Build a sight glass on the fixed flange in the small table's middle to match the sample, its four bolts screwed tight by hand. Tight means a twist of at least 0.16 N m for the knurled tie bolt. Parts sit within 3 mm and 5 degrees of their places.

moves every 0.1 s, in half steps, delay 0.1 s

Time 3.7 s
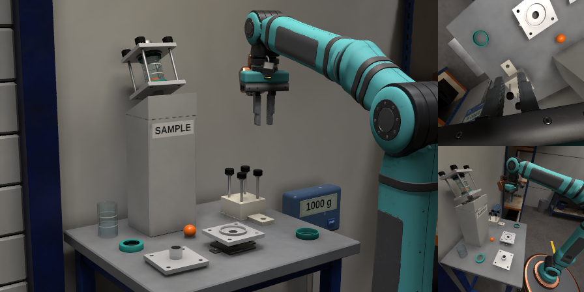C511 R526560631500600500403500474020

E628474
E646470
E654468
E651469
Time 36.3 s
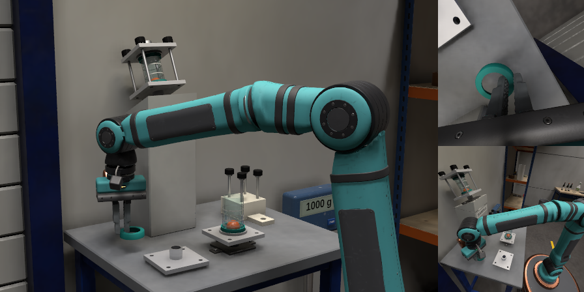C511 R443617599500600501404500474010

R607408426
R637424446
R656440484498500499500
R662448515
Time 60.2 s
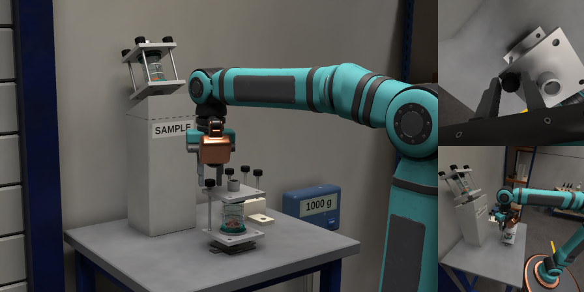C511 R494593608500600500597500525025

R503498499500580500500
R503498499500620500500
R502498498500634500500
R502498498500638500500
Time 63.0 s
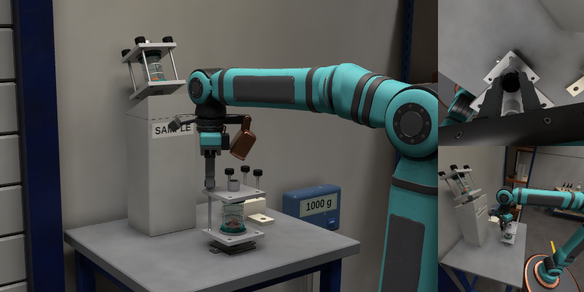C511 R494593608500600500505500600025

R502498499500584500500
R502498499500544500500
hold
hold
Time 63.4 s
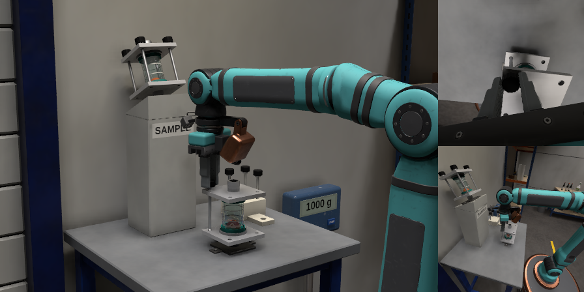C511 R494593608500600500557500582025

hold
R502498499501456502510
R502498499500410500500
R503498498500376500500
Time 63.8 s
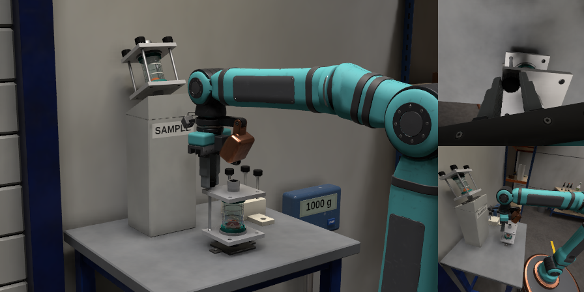C511 R494593608500600500555500584034

R503498497502366499500
R501498498502364500500
R502496498502362500500
R502498498500362500500
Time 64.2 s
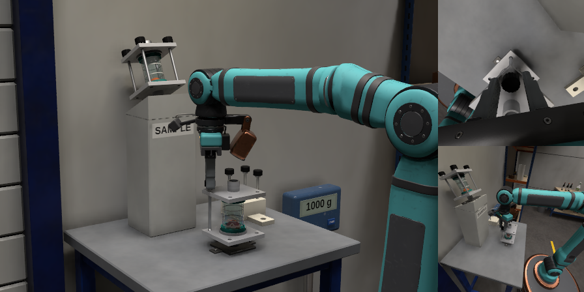C511 R494593608500600500484500599035

R503498499500362500500
R501498498500362500500
R501498499500362500500
R502498499500362500500
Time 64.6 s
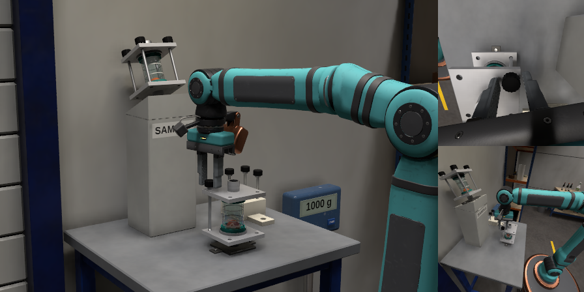C511 R494593608500600500418500558035

R502498499500362500500
R502496498502362500500
R502496498502362500500
R502496498500362500500
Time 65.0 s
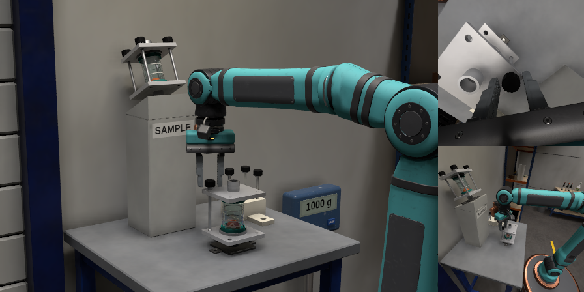C511 R494593608501600500402500481035

R503498499500362500500
R501498498500362500500
R501498499500362500500
R502498499500362500500
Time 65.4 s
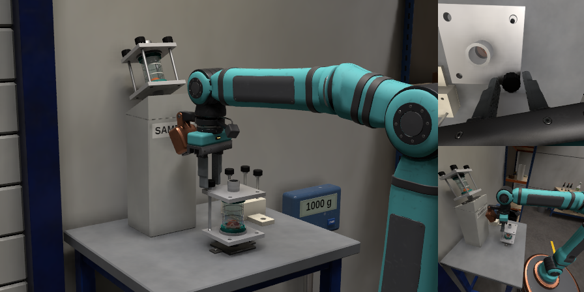C511 R494593608500600500445501417035

R502498499500362500500
R502498498500362500500
R502498498500362500500
R502498498498362500500
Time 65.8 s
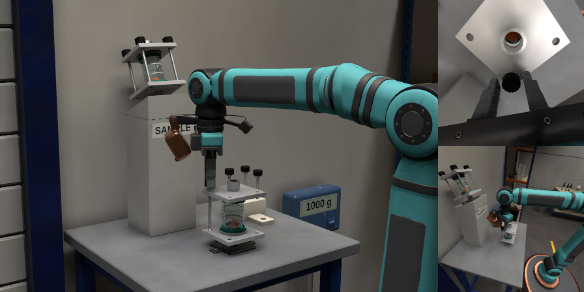C511 R494593608500600501522501402035

R503498499498362499500
R501498498500362500500
R501498499500362500500
R501498497502362499500
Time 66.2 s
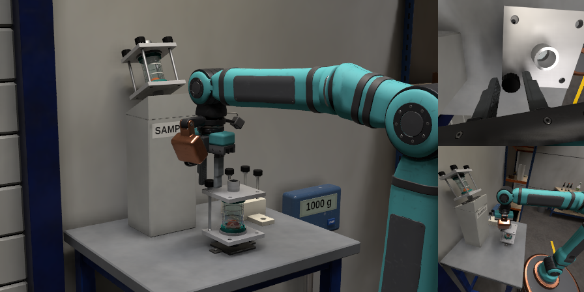C511 R494593608500600500585500447035

R501498497502362499500
R502498498500362498465
R502498498500418498500
R502498500500504500500
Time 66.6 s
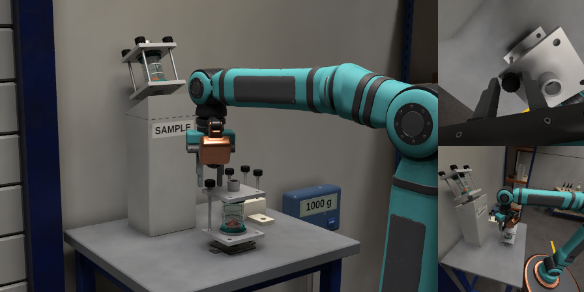C511 R494593608500600500597500524029

R502498501500580500500
R502498501500620500500
R502498500500634500500
R502498500500638500500
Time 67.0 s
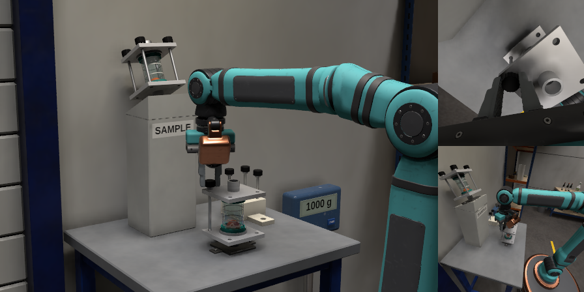C511 R494593608500600500600500504024

R502498500500640500500
R502498499501640502500
R502498499501640502500
R503498500501640501500
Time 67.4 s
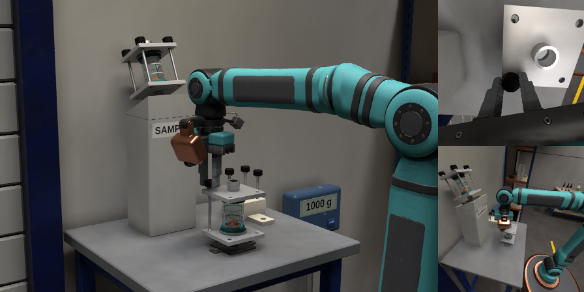C511 R494593608500600500573500432024

R503498500500640500500
R503498499500640500500
R502498498502640500500
R502498498502640502500
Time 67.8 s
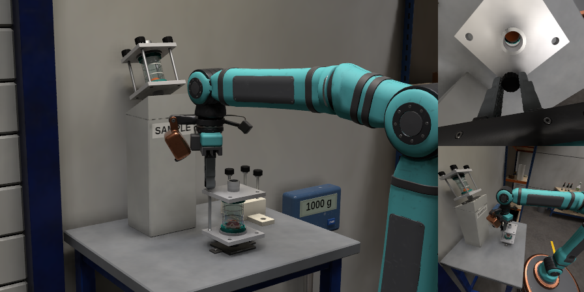C511 R494593608500600500502500400024

R504498499500638502500
R504498498501638502500
R503498498500638500500
R503498497500638500500
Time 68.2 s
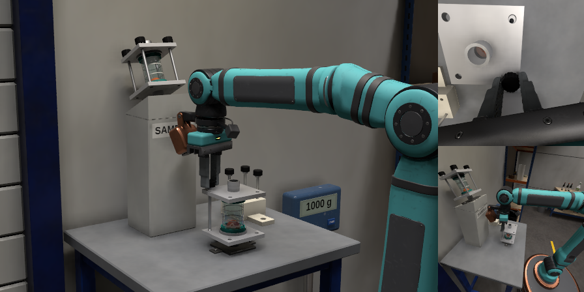C511 R494593608500600500429500430024

R504498498500638500500
R503498499500638500500
R502498498500638500500
R502498498500638500500
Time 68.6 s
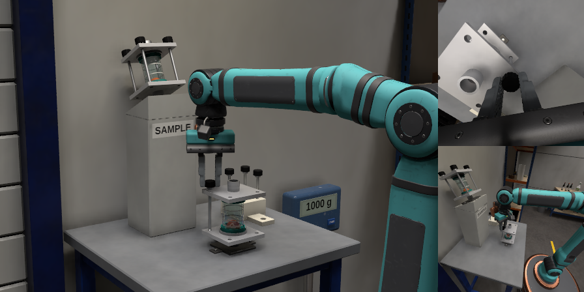C511 R494593608500600500400500502024

R502498498500638500500
R501498497500638500500
R502498499500638500500
R501498499499638501500
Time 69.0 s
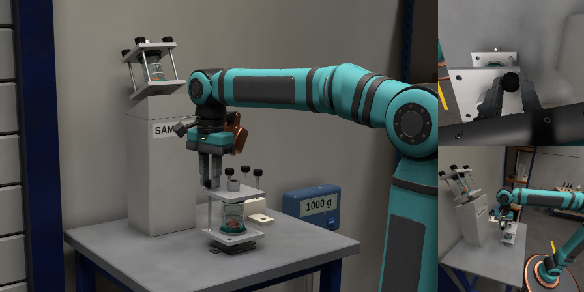C511 R494593608500600500432500573024

R501498498499640502500
R501498498499640502500
R500498498500638500500
R502498498500624500500
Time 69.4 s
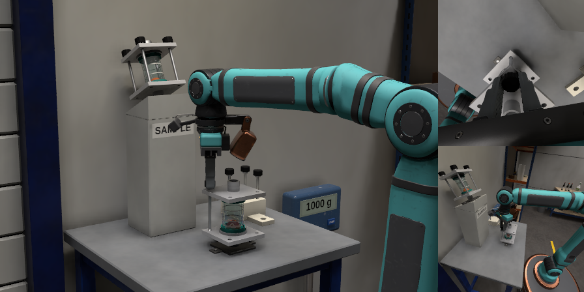C511 R494593608500600500505500600024

R502498499501584502500
R502498499501544502500
hold
hold
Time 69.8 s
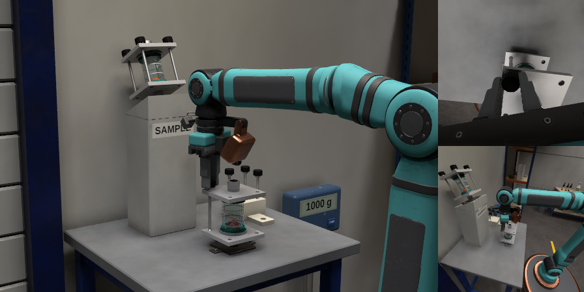C511 R494593608500600500557500582024

hold
R502498499500456500511
R502498499500412500500
R502498499500378500500
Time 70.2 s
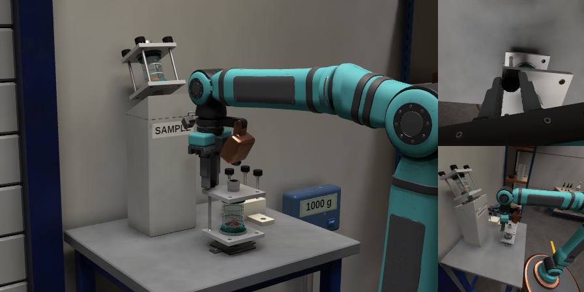C511 R494593608500600500554500584026

R502498499502366499500
R501498498502362500500
R502498498502362500500
R500498498500362500500
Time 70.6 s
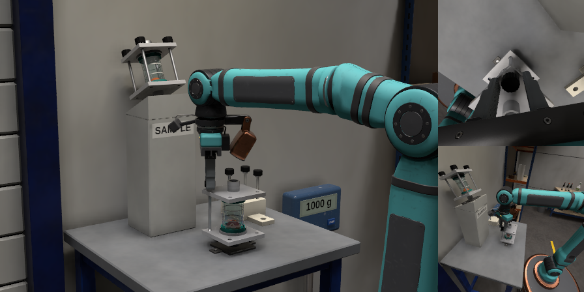C511 R494593608500600500484500599035

R501498498500362500500
R501498498500362500500
R501498499500362500500
R503496498500362500500
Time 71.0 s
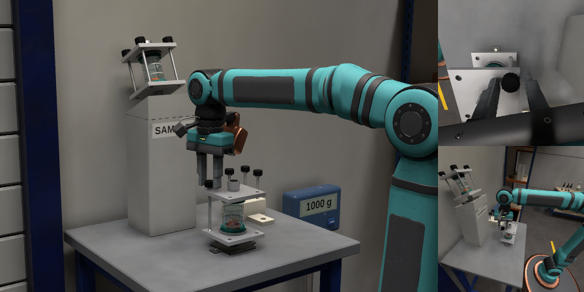C511 R494594608500600500418500558035

R502498499500362500500
R502498498500362500500
R502498498500362500500
R502498498500362500500
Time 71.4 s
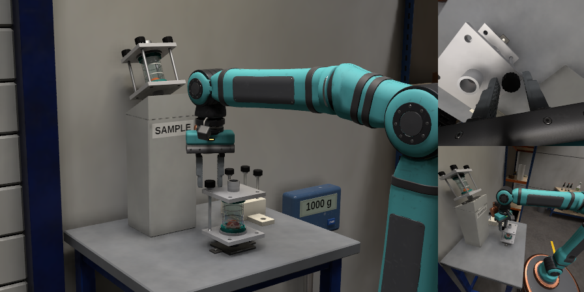C511 R494593608501600500402500481035

R503496499500362500500
R501498498500362500500
R501498499500362500500
R502498499500362500500
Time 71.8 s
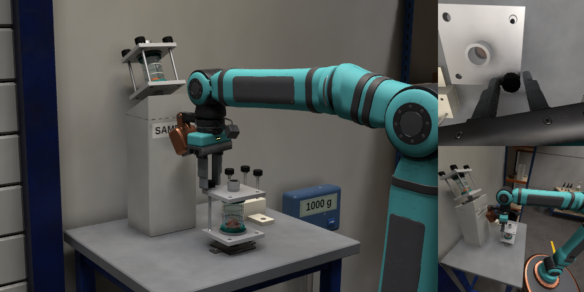C511 R494593608501600500445501417035

R502498499500362500500
R502498498500362500500
R502498498500362500500
R502496498498362500500
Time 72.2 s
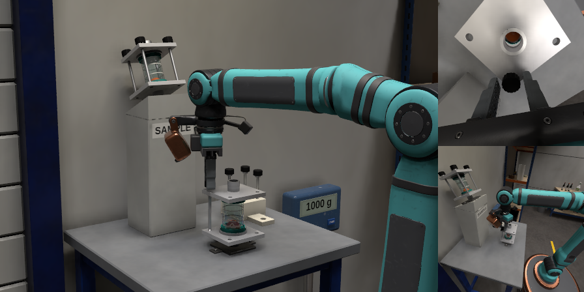C511 R494593608500600501522501402035

R503496499498362499500
R501498498500362500500
R501498499500362500500
R502498499500362500500
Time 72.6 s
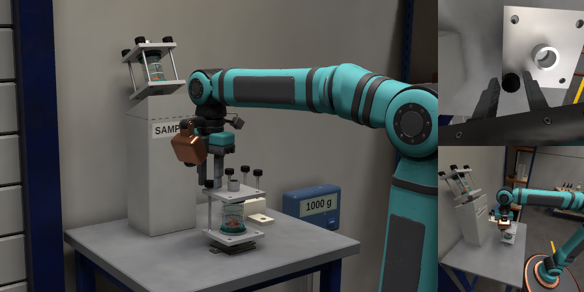C511 R494593608500600500585500447035

R502498499500362500500
R502498498500362498465
R502498498500418498500
R500498498500504500500
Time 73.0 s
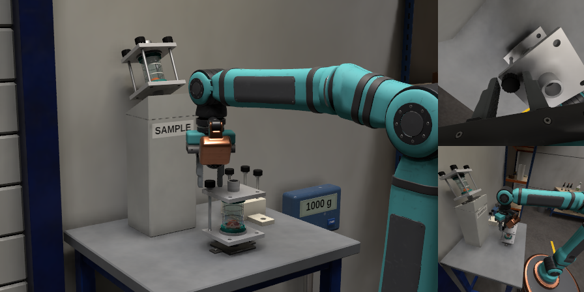C511 R494593608500600500597500524032

R503498499500580500500
R503498499500620500500
R502498498500634500500
R502498498500638500500
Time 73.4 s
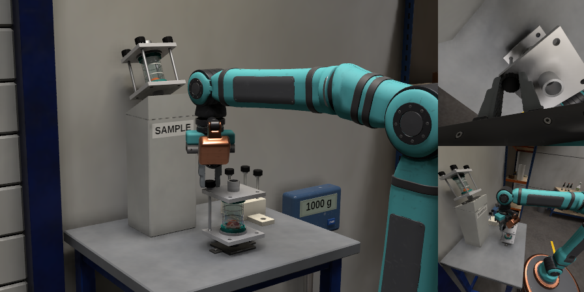C511 R494593608500600500600500503024

R502498498500638500500
R502498499501638502500
R502498499501638502500
R501498499501638501500
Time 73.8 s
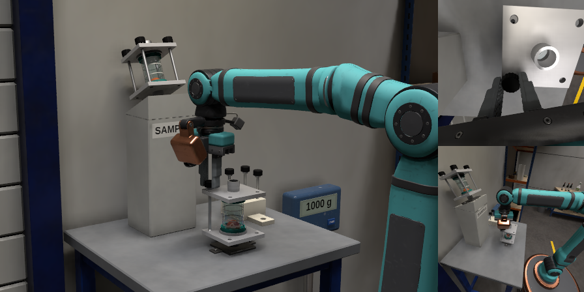C511 R494593608500600500572500431024

R501498498500638500500
R501498498500638500500
R502498498500638500500
R502498498500638502500
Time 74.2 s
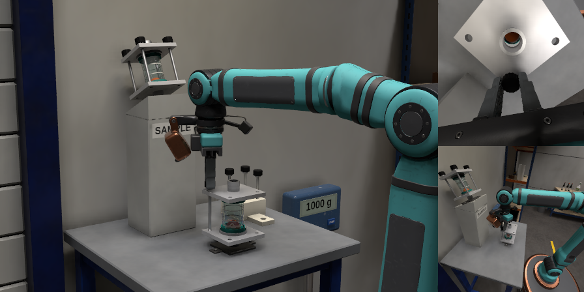C511 R494593608500600500501500400024

R502498500500638502500
R502498499501638502500
R502498499501638502500
R501498499501638501500
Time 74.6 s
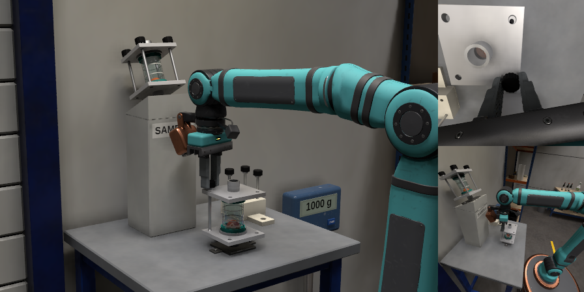C511 R494594608500600500429500430024

R501498498500638500500
R503498499500638500500
R502498498500638500500
R502498500500638500500
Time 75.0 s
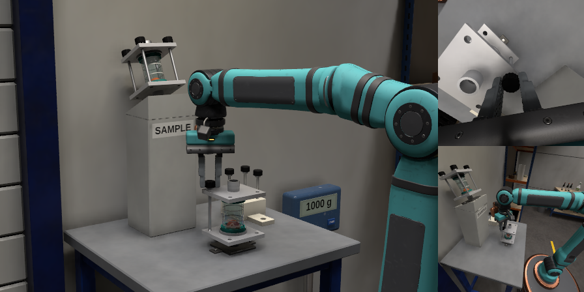C511 R494594608500600500400500502024

R502498500500638500500
R502498499500638500500
R502498499500638500500
R501498499500638500500
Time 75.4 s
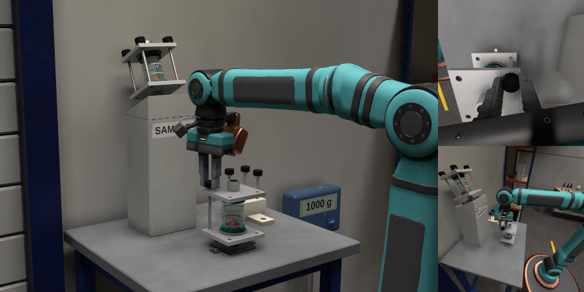C511 R494594608500600500432500573024

R503498499500638500500
R503498499500638500500
R502498498500638500500
R502498498500626500500
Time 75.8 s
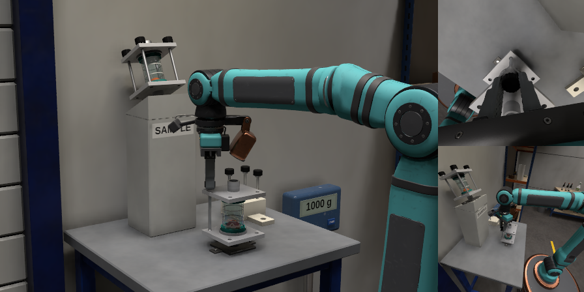C511 R494594608500600500505500600024

R502498500500586500500
hold
hold
hold
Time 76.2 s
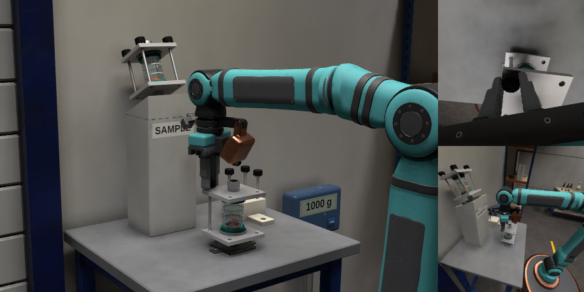C511 R494594608500600500557500582024

hold
R502498499501456502511
R502498499500412500500
R502498499500378500500
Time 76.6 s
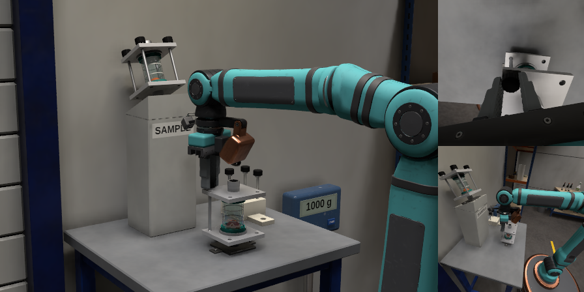C511 R494594608500600500554500584024

R502498499502366499500
R501498498502364500500
R502498496502362500500
R503498496500362500500
